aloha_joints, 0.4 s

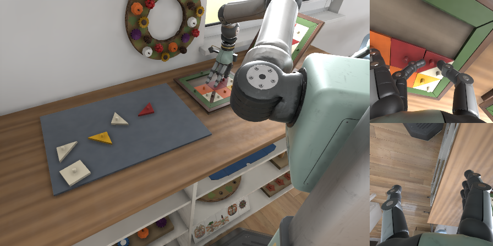R joints 144 31 -115 120 -72 42 113, 424 -140 247, -1 -1 -100, 47 88 -1, 126, tips 0 -75 145, 23 74 147, 0 74 147, -23 74 147. L joints 112 -11 131 74 60 29 -1, 635 338 38, 0 -2 -100, 88 -47 1, 23, tips 0 21 145, 23 -99 132, 0 -20 146, -23 -99 133. Torso joints 675. Base. Camera -406 294 646, 73 16 -67, 24 -97 3
[1.950, -0.199, 2.293, 1.294, 1.052, 0.511, -0.014, 0.18, 0.000, 0.021, 0.145, 0.023, -0.099, 0.132, 0.000, -0.020, 0.146, -0.023, -0.099, 0.133, 2.510, 0.542, -2.011, 2.087, -1.265, 0.730, 1.969, 1.00, 0.000, -0.075, 0.145, 0.023, 0.074, 0.147, 0.000, 0.074, 0.147, -0.023, 0.074, 0.147, 0.675, 0.000, 0.000, 0.000]

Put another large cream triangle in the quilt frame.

[1.958, -0.200, 2.291, 1.294, 1.058, 0.519, -0.012, 0.18, 0.000, 0.021, 0.145, 0.023, -0.101, 0.131, 0.000, -0.019, 0.146, -0.023, -0.103, 0.129, 2.510, 0.542, -2.011, 2.088, -1.265, 0.730, 1.969, 1.00, 0.000, -0.075, 0.145, 0.023, 0.074, 0.147, 0.000, 0.074, 0.147, -0.023, 0.074, 0.147, 0.675, 0.000, 0.000, 0.000]
